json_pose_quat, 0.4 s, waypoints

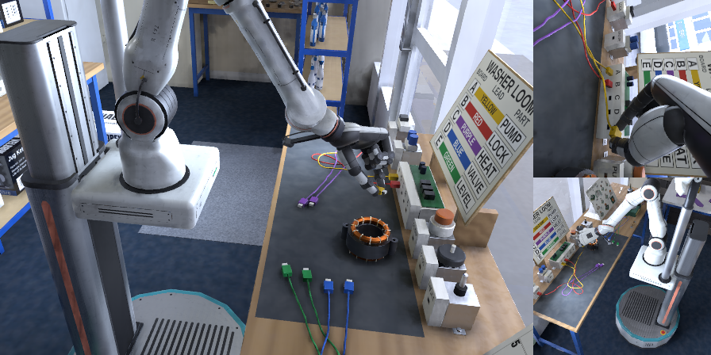R 614 72 966, 53 -29 -80, 55 83 6, 4, tips 22 49 176, 23 84 178, 9 64 89, -15 61 80, -31 59 72. Base. Camera 434 -894 1555, -9 85 -52, 99 12 3
{"arm": {"position": [0.614, 0.072, 0.966], "rotation": [0.313, 0.281, 0.905, -0.063], "gripper": 0.004, "thumb": [0.022, 0.049, 0.176], "index": [0.023, 0.084, 0.178], "middle": [0.009, 0.064, 0.089], "ring": [-0.015, 0.061, 0.080], "little": [-0.031, 0.059, 0.072]}, "base": [0.000, 0.000, 0.000]}

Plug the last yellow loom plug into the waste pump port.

{"arm": {"position": [0.646, 0.016, 0.972], "rotation": [0.286, 0.080, 0.954, 0.032], "gripper": 0.000, "thumb": [0.025, 0.075, 0.167], "index": [0.027, 0.059, 0.168], "little": [-0.030, 0.059, 0.072]}}
